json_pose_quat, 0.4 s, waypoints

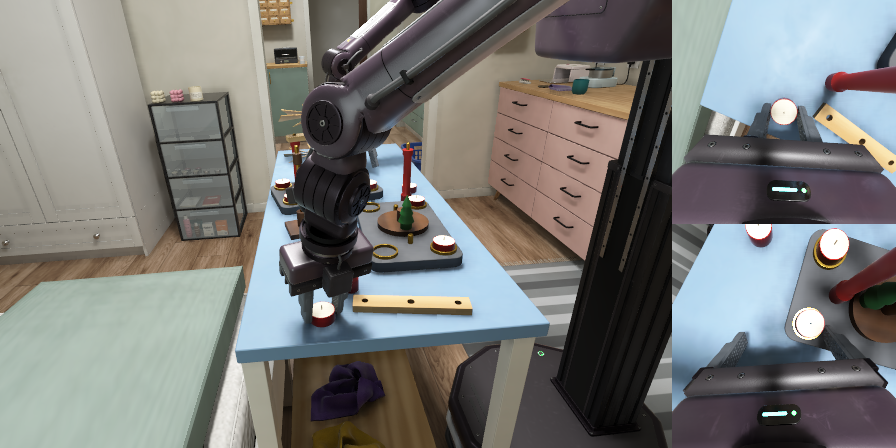R 469 -357 856, -20 36 -91, 81 58 6, 110. L 598 235 842, 10 -24 -97, -93 -36 -1, 37. Base. Camera 595 684 1193, -5 -90 -44, -100 7 -4
{"right": {"position": [0.469, -0.357, 0.856], "rotation": [0.175, -0.441, -0.872, -0.120], "gripper": 0.110}, "left": {"position": [0.598, 0.235, 0.842], "rotation": [0.072, 0.816, -0.562, 0.111], "gripper": 0.037}, "base": [0.000, 0.000, 0.000]}

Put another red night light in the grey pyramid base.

{"right": {"position": [0.442, -0.378, 0.852], "rotation": [0.187, -0.442, -0.872, -0.099]}, "left": {"position": [0.596, 0.236, 0.856], "rotation": [0.073, 0.818, -0.560, 0.113], "gripper": 0.034}, "base": [0.000, 0.000, 0.001]}
